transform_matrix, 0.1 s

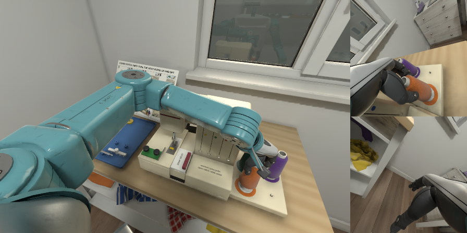R 341 -361 678, 0 0 -100, 100 0 0, 96, tips 15 -12 123, 21 106 124, 4 106 125. L 510 60 939, 1 -1 -100, -91 42 -2, 37, tips 15 -20 124, 24 -72 125, 6 -72 125. Base. Head 43 37. Camera 146 59 1341, 59 54 -60, 68 -74 0
right matrix: -0.001 1.000 0.000 0.341 1.000 0.001 -0.001 -0.361 -0.001 0.000 -1.000 0.678; gripper: 0.096; thumb: 0.015 -0.012 0.123; index: 0.021 0.106 0.124; middle: 0.004 0.106 0.125
left matrix: -0.422 -0.906 0.015 0.510 -0.907 0.422 -0.013 0.060 0.005 -0.019 -1.000 0.939; gripper: 0.037; thumb: 0.015 -0.020 0.124; index: 0.024 -0.072 0.125; middle: 0.006 -0.072 0.125
base: 0.000 0.000 0.000
head: 0.744 0.644

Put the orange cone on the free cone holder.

left matrix: -0.423 -0.906 0.016 0.510 -0.906 0.423 -0.014 0.060 0.005 -0.020 -1.000 0.921; gripper: 0.023; thumb: 0.015 -0.039 0.119; index: 0.022 -0.063 0.123; middle: 0.006 -0.063 0.122
